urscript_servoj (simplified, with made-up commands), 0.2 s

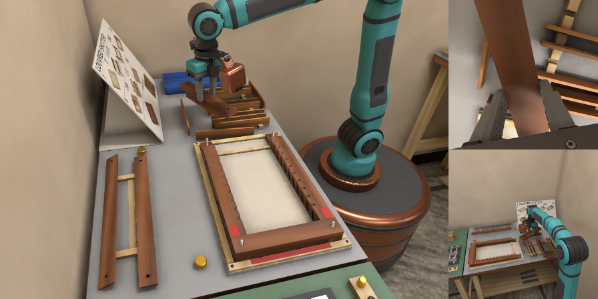R joints -6 5 99 0 76 -116, 699 68 114, 0 0 -100, -85 -53 0, 39. Camera 793 966 607, -13 -77 -62, -99 16 2
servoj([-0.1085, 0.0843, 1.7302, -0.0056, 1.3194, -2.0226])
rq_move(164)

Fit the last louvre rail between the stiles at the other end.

servoj([-0.1736, 0.0519, 1.7279, 0.0016, 1.3602, -2.2558])
rq_move(253)
